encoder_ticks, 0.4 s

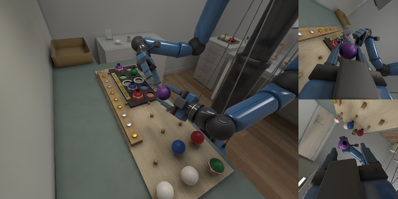R joints 33 2 96 71 -105 47, 464 -222 184, 32 88 -35, -73 0 -68, 75. L joints -15 15 70 86 -76 -49, 501 -119 182, -2 -100 -10, -70 -5 71, 52. Torso joints 808. Base. Camera 836 130 511, -53 -53 -66, -74 67 7
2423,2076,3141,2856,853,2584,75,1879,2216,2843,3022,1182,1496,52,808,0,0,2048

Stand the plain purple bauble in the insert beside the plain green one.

2390,2068,3043,3001,908,2534,75,1806,2257,2667,3228,1181,1316,46,808,0,0,2048
